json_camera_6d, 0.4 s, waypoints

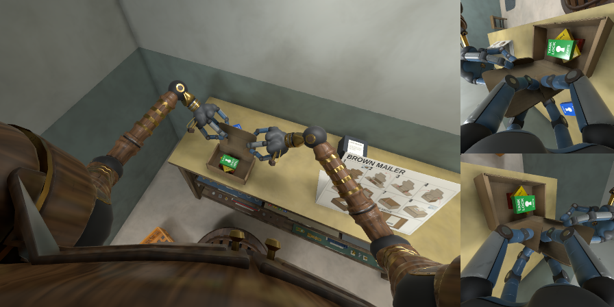R 102 -37 863, -71 7 70, -12 -99 -2, 23, tips 0 -24 179, 18 3 176, 0 19 176, -20 0 176. L -24 -95 889, 69 60 40, -71 67 21, 14, tips 0 24 174, 10 3 173, -1 -10 174, -12 0 174. Base. Camera 916, 0 -49 -87
{"right": {"position": [0.102, -0.037, 0.863], "rotation": [-0.692, 0.103, -0.714, -0.125, -0.992, -0.022], "gripper": 0.023, "thumb": [0.000, -0.024, 0.179], "index": [0.018, 0.003, 0.176], "middle": [0.000, 0.019, 0.176], "ring": [-0.020, 0.000, 0.176]}, "left": {"position": [-0.024, -0.095, 0.889], "rotation": [0.141, 0.424, -0.895, -0.708, 0.675, 0.208], "gripper": 0.014, "thumb": [0.000, 0.024, 0.174], "index": [0.010, 0.003, 0.173], "middle": [-0.001, -0.010, 0.174], "ring": [-0.012, 0.000, 0.174]}, "base": [0.000, 0.000, 0.000]}

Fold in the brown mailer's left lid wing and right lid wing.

{"right": {"position": [0.097, -0.044, 0.862], "rotation": [-0.689, 0.104, -0.717, -0.122, -0.992, -0.026], "gripper": 0.005, "thumb": [0.000, -0.014, 0.174], "index": [0.013, -0.003, 0.173], "middle": [0.001, 0.015, 0.175], "ring": [-0.016, -0.001, 0.175]}, "left": {"position": [-0.021, -0.093, 0.889], "rotation": [0.141, 0.423, -0.895, -0.707, 0.675, 0.208], "gripper": 0.000, "thumb": [0.000, 0.013, 0.168], "index": [-0.015, -0.008, 0.152], "middle": [0.004, 0.013, 0.159], "ring": [0.010, 0.003, 0.159]}, "base": [0.000, 0.000, 0.000]}
